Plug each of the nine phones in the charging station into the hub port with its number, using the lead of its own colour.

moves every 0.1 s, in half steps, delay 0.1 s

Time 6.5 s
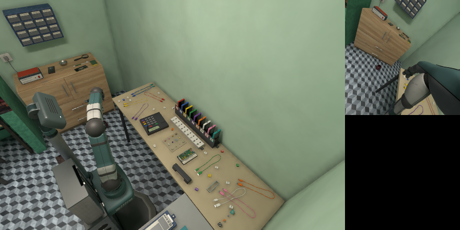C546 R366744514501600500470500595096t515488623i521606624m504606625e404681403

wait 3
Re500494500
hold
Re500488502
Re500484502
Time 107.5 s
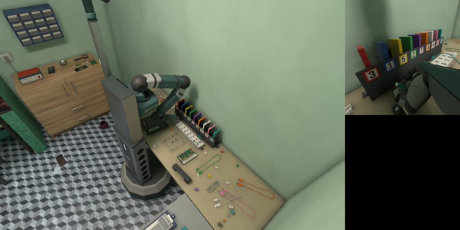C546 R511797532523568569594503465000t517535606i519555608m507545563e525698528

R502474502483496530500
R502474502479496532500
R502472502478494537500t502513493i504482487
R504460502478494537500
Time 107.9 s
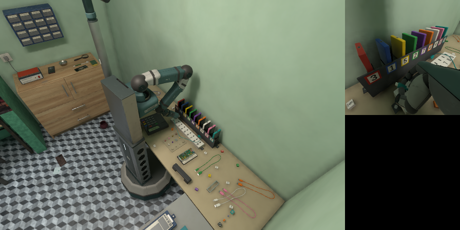C546 R511792532505580560592520466000t517535606i519555608m507545563e527677530

R504446504477492535500
R506432503476490539500
R508422501474486541500
R511420493477484533500
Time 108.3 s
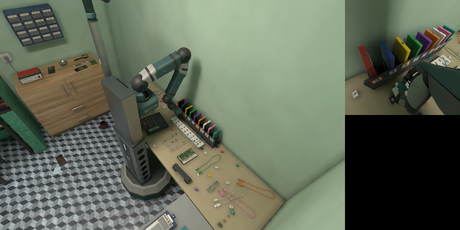C546 R511777532474587543584542466000t517534606i519554608m507545563e517635525

R515422488484484522500
R519418488488486517500
R519412488490486515500
R521404486490484515500
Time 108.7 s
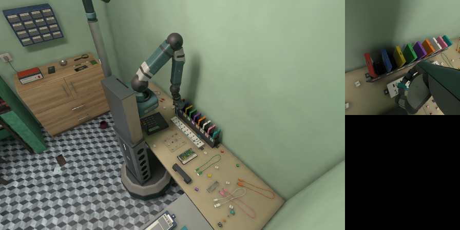C546 R513762529459586531581550470000t517534606i519554608m507545563e506617517

R522398482490480515500
R528396475495480507500
R531396469498482496500
R530398465499482488500
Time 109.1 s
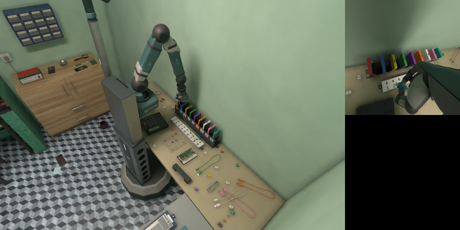C546 R518739524451585521582553478000t517534606i519554608m507545563e486601506

R530400463499482486500
R530402465499482486500
R529402467497482488500
R525406469497484488500
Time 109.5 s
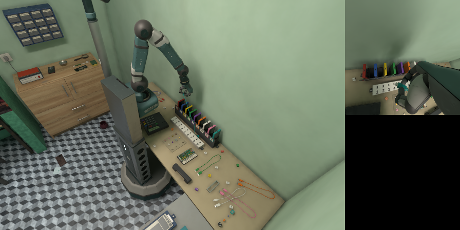C546 R524717516458590513589544489000t517534606i519554608m507545563e464593497

R523410471497486488500
R520418476495486490500
R518422478495486490500
R516426482495490492500
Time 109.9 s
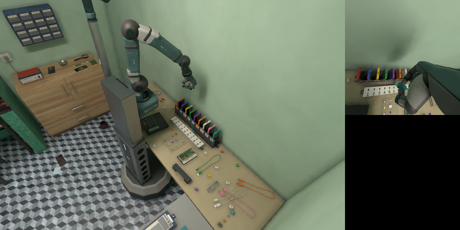C546 R529698510464593506593536498000t517534606i519554608m507545563e448592494

R511430487498492496500
R504438496498494502500
R498446502499498506500
R495454507501500508500
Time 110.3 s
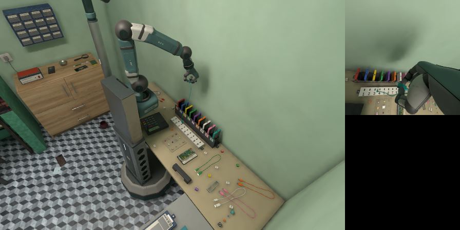C546 R531684508466594502594534503000t517534606i519554608m507545563e440592493

R493462509501502508500
R491468513501504508500
R492472515501504510500
R490474515501506510500
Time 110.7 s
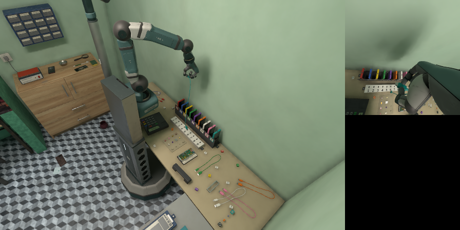C546 R529675510461592504592539501000t517534606i519554608m507545563e438593492

R490478515501506510500
R489486513501506508500
R493490511501504506500
R495494509501504506500
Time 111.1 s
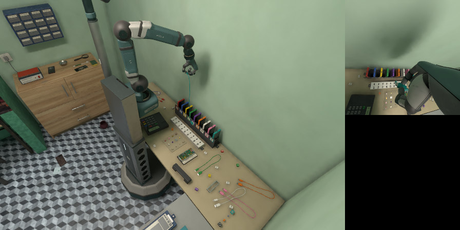C546 R526671513455589506589545497000t517534606i519554608m507545563e439592492

R495496507501504506500
R495496507500504504500
R495496507t503513494i504482486
hold
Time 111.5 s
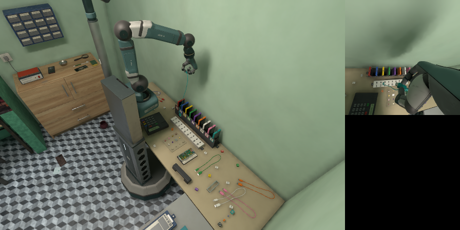C546 R525670515452587507587548495000t517534606i519554608m507545563e439592492

hold
hold
Rt502515492i504483488
hold
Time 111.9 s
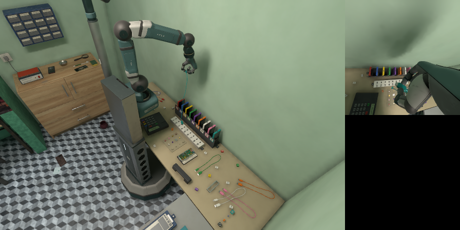C546 R525670515452587508587548495001t518533607i519553606m507545563e439592492

hold
hold
hold
hold
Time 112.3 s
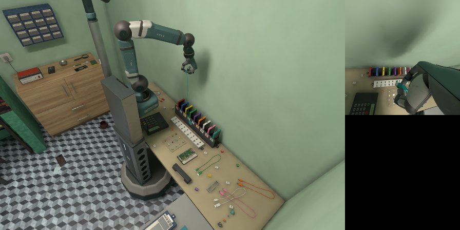C546 R525670515452588508587548495001t518533607i519553606m507545563e439592492

hold
hold
hold
hold
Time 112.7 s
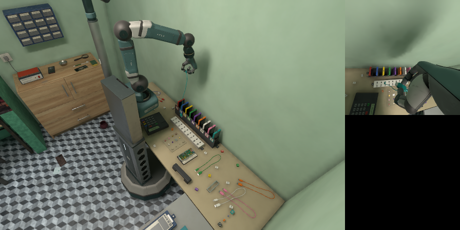C546 R525670515452588508587548495001t518533607i519553606m507545563e439592492

hold
Rt502516491i503484489
hold
hold
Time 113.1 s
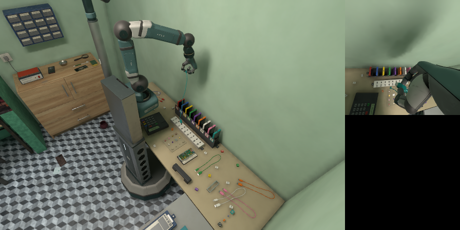C546 R525670515452588508587548495001t517533607i519553607m507545563e439592492

hold
hold
hold
hold
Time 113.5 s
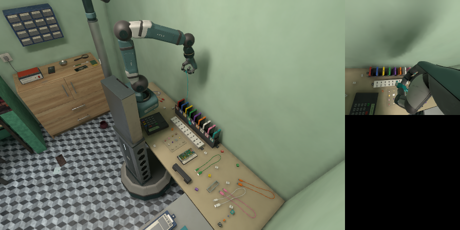C546 R525670515452588508587548495001t517533607i520553607m507545563e439592492

hold
hold
hold
hold
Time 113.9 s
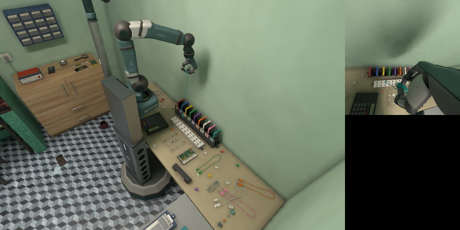C546 R525670515452588508587548495001t517533607i520553607m507545563e439592492

hold
hold
hold
hold
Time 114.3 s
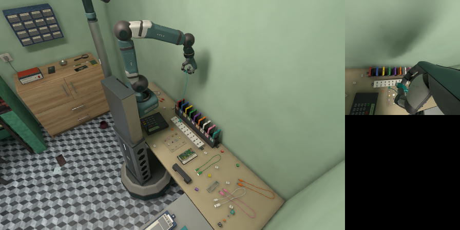C546 R525670515452588508587548495001t517533607i520553607m507545563e439592492

Rt503516490i503484490
hold
hold
hold
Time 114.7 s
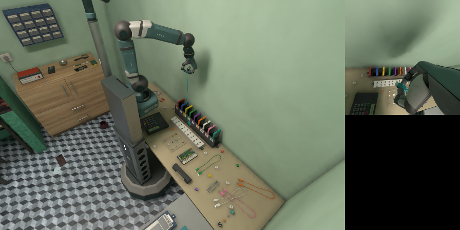C546 R525670515452588508587548495001t518533607i519553607m507545563e439592492

hold
hold
hold
hold
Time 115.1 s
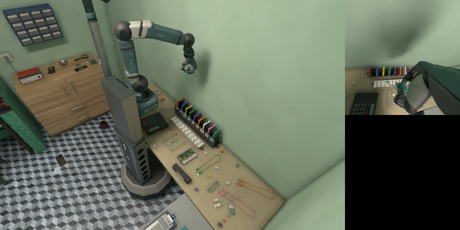C546 R525670515452588508587548495001t518533607i519553607m507545563e439592492

hold
hold
hold
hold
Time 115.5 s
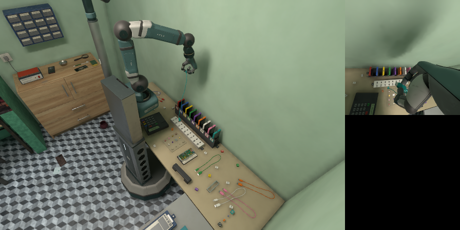C546 R525670515452588508587548495001t518533607i519553607m507545563e439592492

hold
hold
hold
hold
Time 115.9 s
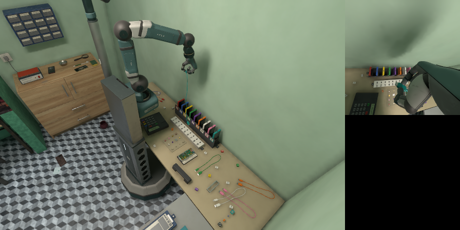C546 R525670515452588508587548495001t518533607i519553607m507545563e439592492

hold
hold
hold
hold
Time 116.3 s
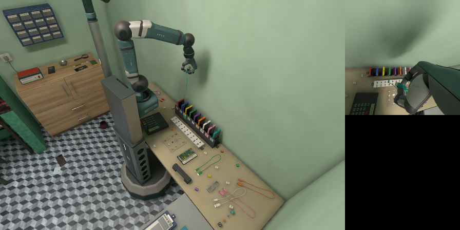C546 R525670515452588508587548495001t518533607i519553607m507545563e439592492

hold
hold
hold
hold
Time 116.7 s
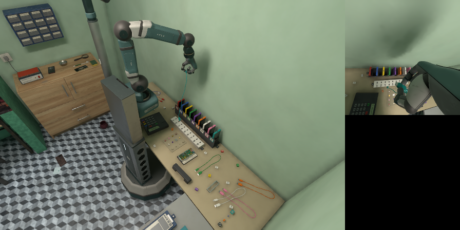C546 R525670515452588508587548495001t518533607i519553607m507545563e439592492

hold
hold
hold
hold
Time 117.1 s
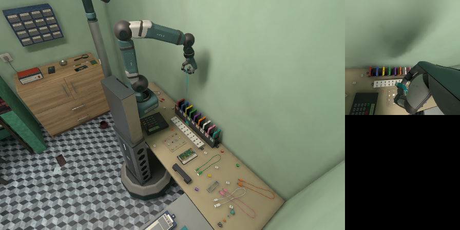C546 R525670515452588508587548495001t518533607i519553607m507545563e439592492

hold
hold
Rt501516489
hold
